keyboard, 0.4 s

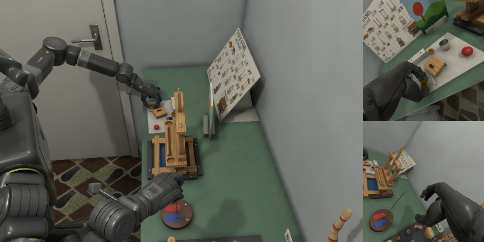R -37 711 437, 28 91 32, 59 -42 68, 46, tips 15 16 124, 24 77 125, 6 77 125, -10 40 66, -21 39 59. L -152 1001 1114, 0 100 0, -99 0 -13, 19, tips 15 -31 124, 24 -62 125, 6 -68 125, -10 -40 64, -21 -39 58. Base. Camera 1021, 0 71 71, 100 0 0

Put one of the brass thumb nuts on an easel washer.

R> x1 L> r27 x17 thumb 0 4 1 index 0 2 0 middle 0 -1 1 ring 0 0 -3 little 1 0 -1
